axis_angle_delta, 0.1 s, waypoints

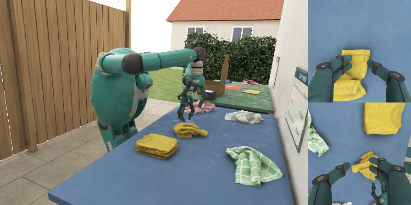R 535 -201 1028, 0 1 -100, -100 0 0, 45, tips 0 -31 145, 12 30 147, -12 30 147. L 442 10 873, 2 1 -100, 53 85 2, 34, tips 0 26 145, 12 -25 147, -12 -25 147. Base. Camera 794 -1176 1290, -42 87 -26, 89 45 4

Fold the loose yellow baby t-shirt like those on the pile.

right position: 0.0 0.0 0.0; gripper: 4.4; thumb: 0.0 0.0 0.0; index: 0.0 0.0 0.0; middle: 0.0 0.0 0.0
left position: -0.1 -0.2 -1.6; rotation: -0.59 -0.08 -0.80 0.5; gripper: 3.5; thumb: 0.0 0.0 0.0; index: 0.0 0.0 0.0; middle: 0.0 0.0 0.0
base: 0.0 0.0 0.0
